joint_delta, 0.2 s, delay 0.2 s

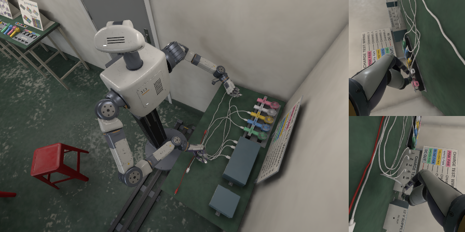R joints 43 26 -103 102 -33 -59 33, 469 -1 90, 79 -22 -57, 30 95 5, 4, tips 14 33 124, 16 59 125, 7 45 62, -10 43 56, -22 42 50. L joints -42 36 25 89 -45 29 13, 354 552 89, 72 45 -53, -55 83 -5, 1, tips 15 -35 124, 16 -58 125, 7 -45 63, -10 -43 56, -22 -42 51. Torso joints 859. Base. Camera 647 -280 1214, -41 30 -86, 73 68 -11

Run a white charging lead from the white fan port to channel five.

R557504468454471709511496t503516494i502485494m500500500r500500500l500500500 L578563457384507673451499t502488496i502512496m500500500r500500500l500500500 B500500500
